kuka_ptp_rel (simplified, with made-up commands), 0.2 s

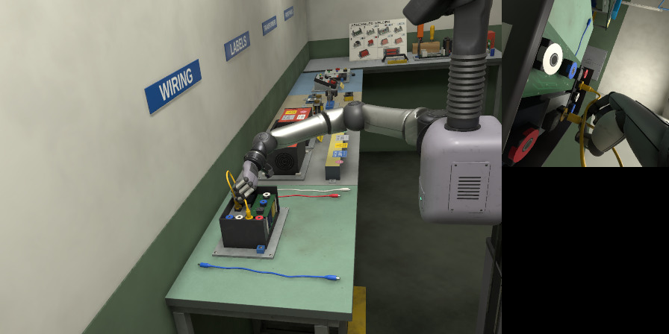R joints 87 48 85 78 -28 -46 -140, 607 -67 967, 69 45 -57, -51 86 7, 0, tips 12 31 91, 16 45 92, 6 38 53, -9 36 46. Torso joints 745. Base. Camera 236 927 1523, 27 -87 -40, -96 -24 -12

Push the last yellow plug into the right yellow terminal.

PTP_REL {A1 -0.64, A2 -0.02, A3 0.18, A4 -0.31, A5 0.34, A6 0.19, A7 -0.67}
SET_thumb({thumb_x -0.6, thumb_y -1.0, thumb_z 1.0})
SET_index({index_x -0.5, index_y 1.0, index_z 1.0})
